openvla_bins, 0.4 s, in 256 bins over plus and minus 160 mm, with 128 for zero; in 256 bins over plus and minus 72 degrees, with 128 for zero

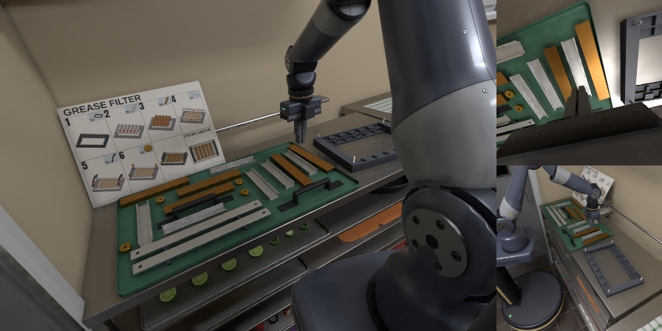R 159 -81 708, 10 85 51, 91 -29 30, 2. Base. Camera 417, -10 -85 -52

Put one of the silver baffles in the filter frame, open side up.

129 146 146 128 127 127 14 128 128 128
